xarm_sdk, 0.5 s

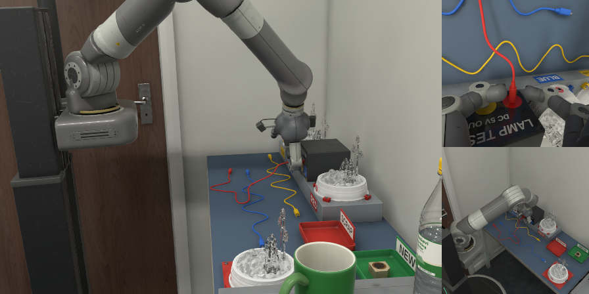R 607 -40 878, 8 33 -94, 12 93 34, 23, tips 0 -24 157, 30 125 156, 0 22 160, -30 122 159. Camera 190 -1255 1303, 16 95 -28, 98 -18 -4
arm.set_servo_cartesian([607.1, -39.9, 877.8, 160.1, 2.2, 172.1])
arm.set_gripper_position(126)
arm.move_thumb(0.0, -23.9, 157.3)
arm.move_index(30.3, 124.8, 156.3)
arm.move_middle(0.0, 22.0, 159.8)
arm.move_ring(-30.3, 122.0, 159.4)

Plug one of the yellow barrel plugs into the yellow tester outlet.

arm.set_servo_cartesian([556.8, -54.7, 913.1, 162.6, 1.7, 164.1])
arm.move_thumb(0.0, -23.8, 157.3)
arm.move_index(30.3, 124.7, 156.4)
arm.move_middle(0.0, 22.1, 159.7)
arm.move_ring(-30.3, 125.3, 156.2)
